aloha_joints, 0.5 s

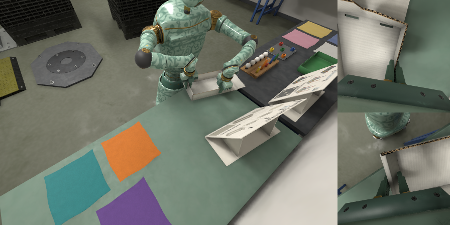R joints 118 33 -114 129 111 -80 125, 390 -108 41, 1 5 -100, 16 99 5, 21. L joints 97 21 -89 90 122 -109 5, 522 69 37, -5 1 -100, 99 -16 -5, 2. Torso joints 214. Base. Camera 1005 -571 818, -51 26 -82, 45 89 0
[1.695, 0.366, -1.559, 1.579, 2.122, -1.908, 0.095, 0.02, 2.058, 0.579, -1.991, 2.247, 1.941, -1.388, 2.186, 0.19, 0.214, 0.000, 0.000, 0.000]

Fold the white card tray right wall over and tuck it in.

[1.681, 0.366, -1.562, 1.575, 2.104, -1.900, 0.090, 0.00, 2.066, 0.567, -2.004, 2.235, 1.968, -1.408, 2.184, 0.10, 0.214, 0.000, 0.000, 0.000]
